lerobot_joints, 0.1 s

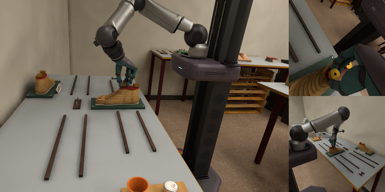R joints 18 67 63 92 131 -98 28, 424 99 106, 0 -3 -100, -85 -53 2, 17, tips 14 28 125, 24 61 125, 6 61 125, -10 43 56, -22 42 51. Torso joints 696. Base. Camera 560 948 378, -25 -90 -35, -97 23 10
{"j1.pos": 18.4, "j2.pos": 67.4, "j3.pos": 62.7, "j4.pos": 92.4, "j5.pos": 131.3, "j6.pos": -97.9, "j7.pos": 28.2, "grip.pos": 18, "thumb_x.pos": 13.5, "thumb_y.pos": 28.4, "thumb_z.pos": 124.6, "index_x.pos": 24.2, "index_y.pos": 61.1, "index_z.pos": 124.8, "middle_x.pos": 5.8, "middle_y.pos": 60.7, "middle_z.pos": 125.1, "ring_x.pos": -9.7, "ring_y.pos": 42.6, "ring_z.pos": 56.2, "little_x.pos": -21.9, "little_y.pos": 41.5, "little_z.pos": 51.2, "t1.pos": 695.7, "forward.pos": 0.0, "left.pos": 0.0, "turn_left.pos": 0.0}

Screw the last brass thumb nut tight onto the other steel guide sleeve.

{"j1.pos": 27.0, "j2.pos": 68.4, "j3.pos": 63.2, "j4.pos": 90.1, "j5.pos": 145.1, "j6.pos": -88.1, "j7.pos": 51.6, "grip.pos": 3, "thumb_x.pos": 18.5, "thumb_y.pos": 51.4, "thumb_z.pos": 117.6, "index_x.pos": 21.4, "index_y.pos": 50.8, "index_z.pos": 121.8, "middle_x.pos": 5.8, "middle_y.pos": 53.3, "middle_z.pos": 121.8, "ring_x.pos": -9.8, "ring_y.pos": 42.8, "ring_z.pos": 56.2, "little_x.pos": -21.5, "little_y.pos": 41.5, "little_z.pos": 51.2, "t1.pos": 696.1, "forward.pos": 0.0, "left.pos": 0.0, "turn_left.pos": 0.0}
